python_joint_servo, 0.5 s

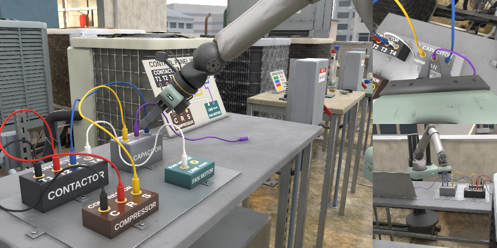R joints -18 36 -18 95 -12 8 29, 742 13 118, 69 -13 -72, -18 -98 1, 23. Torso joints 498. Base. Camera 641 851 328, 0 -97 -25, -100 0 1
arm.servo_j([-0.309, 0.631, -0.320, 1.649, -0.214, 0.143, 0.500])
arm.gripper.move(0.023)
torso.move(0.498)
base.move(0.000, 0.000, 0.000)

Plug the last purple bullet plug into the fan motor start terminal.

arm.servo_j([-0.542, 0.529, -0.565, 1.811, -0.357, 0.277, 0.504])
